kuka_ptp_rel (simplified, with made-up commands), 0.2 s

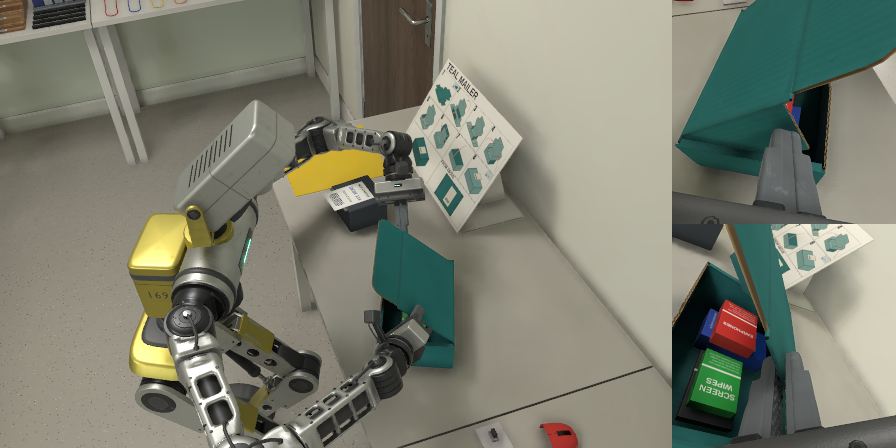R joints 85 63 -88 109 -30 30 -119, 473 -92 142, 28 93 -25, 65 1 76, 5. L joints 74 60 -58 107 -61 69 -50, 441 139 149, 11 -77 -62, -99 -1 -16, 0. Torso joints 263. Base. Camera 460 -965 1187, -11 73 -67, 99 10 -6

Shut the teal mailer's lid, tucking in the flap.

R: PTP_REL {A1 -3.73, A2 1.31, A3 2.04, A4 2.44, A5 -0.09, A6 -2.88, A7 -6.18}
R: GRIP(3.0)
L: PTP_REL {A1 3.74, A2 1.12, A3 0.64, A4 2.88, A5 -1.60, A6 2.89, A7 4.41}
